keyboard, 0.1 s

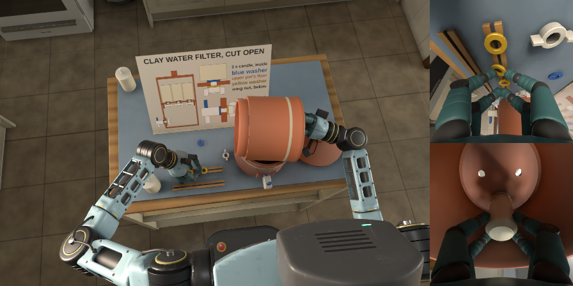R 186 844 368, -94 -21 26, 2 -80 -59, 34, tips 19 -25 131, 19 25 130, -19 24 131, -19 -24 131. L -75 1076 265, 50 87 -3, 4 1 100, 11, tips 19 12 129, 19 -15 129, -19 -5 130, -19 6 130. Base. Camera 1941, 0 95 32, 100 0 0

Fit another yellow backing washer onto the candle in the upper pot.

R> x15 L> d7 r14 w6 k1 q3 l1 x11 thumb 0 3 1 index 0 -4 2 middle 0 -4 2 ring 0 4 2
